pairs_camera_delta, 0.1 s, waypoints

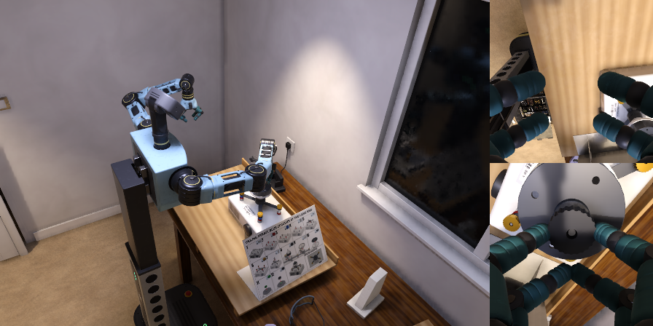R 103 93 1954, -2 80 60, 44 -53 72, 30, tips 19 -23 130, 19 24 131, -19 5 125, -19 -6 126. L -291 -224 2016, -2 80 60, 93 -21 31, 35, tips 19 25 110, 19 -25 110, -19 -25 110, -19 25 110. Base. Camera 1607, 3 -80 -60

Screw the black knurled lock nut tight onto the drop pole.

R: position x=-12 y=+5 z=-8 rotation rx=-1.0 ry=+37.9 rz=+28.9 grip=-14 thumb thumb_x=+0 thumb_y=+21 thumb_z=-7 index index_x=+0 index_y=-33 index_z=-14 middle middle_x=+0 middle_y=-11 middle_z=-6 ring ring_x=+0 ring_y=+11 ring_z=-6 | L: position x=+0 y=+0 z=-1 rotation rx=+0.6 ry=-0.5 rz=-0.2 grip=+1 thumb thumb_x=+0 thumb_y=+1 thumb_z=+0 index index_x=+0 index_y=+0 index_z=-1 middle middle_x=+0 middle_y=+0 middle_z=+0 ring ring_x=+0 ring_y=+0 ring_z=+0 | base forward=+0 left=+0 turn_left=+0.0
